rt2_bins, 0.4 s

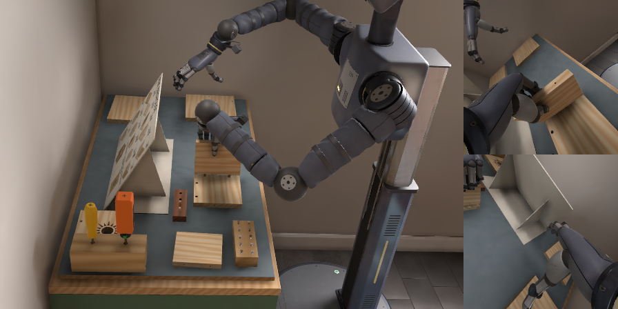R 540 -300 207, 0 0 -100, 91 42 0, 96, tips 15 -36 106, 21 129 107, 4 130 108, -12 131 105, -30 124 85. L 500 -11 136, -4 -1 -100, 15 99 -1, 11, tips 16 -32 124, 21 -58 125, 6 -57 125, -12 -56 121, -27 -54 109. Base. Camera 641 1447 1093, -11 -83 -55, -99 8 8

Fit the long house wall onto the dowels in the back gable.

0 128 128 128 128 128 128 0 128 128 128 128 128 128 128 128 128 128 128 128 128 128 128 127 128 123 128 128 128 255 128 128 128 128 128 128 128 128 128 128 128 128 128 128 128 128 128 128
